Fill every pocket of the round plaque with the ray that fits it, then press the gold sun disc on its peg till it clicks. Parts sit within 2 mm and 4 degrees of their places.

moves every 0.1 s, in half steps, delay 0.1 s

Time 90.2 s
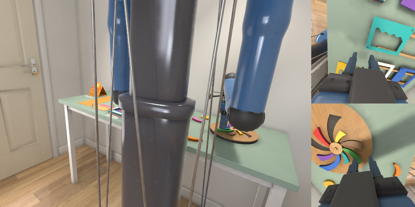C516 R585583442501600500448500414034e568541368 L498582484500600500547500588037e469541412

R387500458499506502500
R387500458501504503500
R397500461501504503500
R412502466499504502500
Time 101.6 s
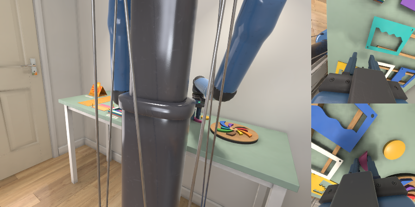C516 R565594495500600500596500528024e568531415 L498582484500600500547500588037e469541412

R500498500
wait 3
R500486500
R503470499500502500500
R510460495500510500500
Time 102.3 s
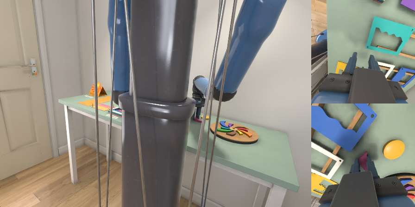C516 R566592495500600500596500528024e568531415 L498582484500600500547500588037e469541412

R522458490500520500500
R546460479500544500500
R573466466500570500500
R593480456500588500500
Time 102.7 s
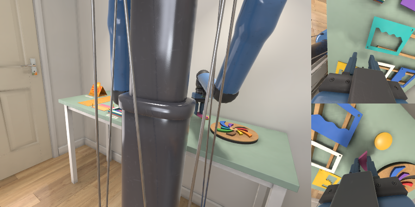C516 R571584492500600500599500510024e570532412 L498582484500600500547500588037e469541412

R605494451500598500500
R608500450497604501500
R608500450498606499500
R610500451501606498500
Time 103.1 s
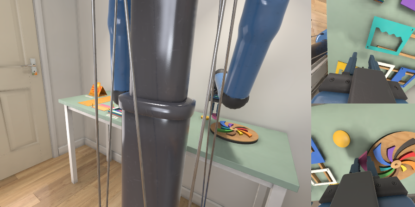C516 R593582482499600500581501441024e576535404 L498582484500600500547500588037e469541412

R605500451500602500500
R596498455500592500500
R583500461498580499500
R563508472498562499500
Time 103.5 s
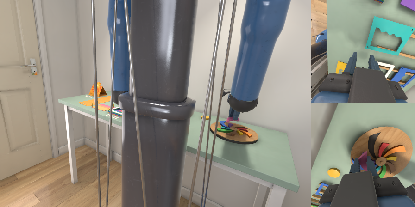C516 R616582471499600501517501402024e582536399 L498582484500600500547500589037e469541412

R546512481499544497500
R527516487501526498500
R512516495500512500500
R505510497
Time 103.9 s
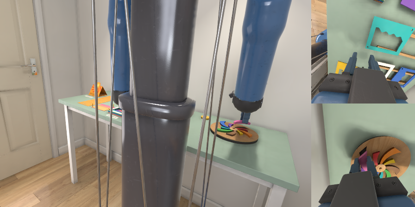C516 R627584466500600500481500402024e585536398 L498582484500600500547500588037e469541412

hold
R500500500501500498500
hold
R498502499
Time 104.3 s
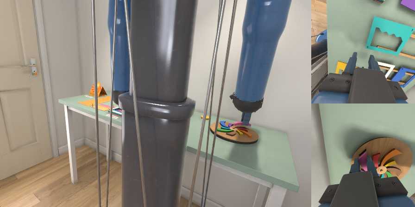C516 R628586465500600500479500402024e585536398 L498582484500600500547500588037e469541412

R500512500
R500522500
R500520500
R500514500
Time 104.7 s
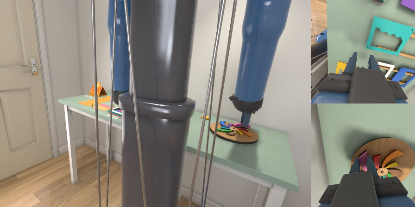C516 R627588465500600500479500402024e585536398 L498582484500600500547500588037e469541412

R498508499
R499506497
R500504500
R502504501
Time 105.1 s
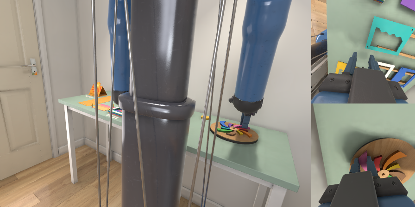C516 R627591465500600500479500402024e585536398 L498582484500600500547500588037e469541412

R502504501
R500504500
hold
hold
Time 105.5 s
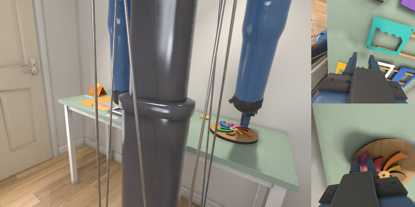C516 R628591465500600500479500402024e585536398 L498582484500600500547500588037e469541412

R500502500500500500515
hold
hold
hold
hold
